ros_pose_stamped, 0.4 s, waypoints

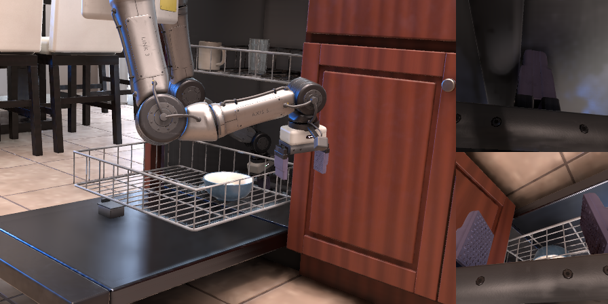R 445 -171 406, 3 12 -99, -86 -51 -8, 94. L 355 511 176, 20 18 -96, -57 -77 -27, 0. Base. Camera 381 -1487 713, -8 98 -21, 99 9 6
right_pose: {position: {x: 0.4453, y: -0.1708, z: 0.4057}, orientation: {x: -0.869, y: 0.492, z: 0.017, w: 0.058}}
right_gripper: {position: 0.0940}
left_pose: {position: {x: 0.3552, y: 0.5112, z: 0.1760}, orientation: {x: -0.940, y: 0.314, z: -0.066, w: 0.120}}
left_gripper: {position: 0.0000}
base: {forward: 0.0000, left: 0.0000, turn_left: 0.000}

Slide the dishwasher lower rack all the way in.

right_pose: {position: {x: 0.4458, y: -0.1712, z: 0.4059}, orientation: {x: -0.869, y: 0.492, z: 0.017, w: 0.058}}
left_pose: {position: {x: 0.3326, y: 0.4567, z: 0.3202}, orientation: {x: -0.892, y: 0.329, z: -0.158, w: 0.268}}
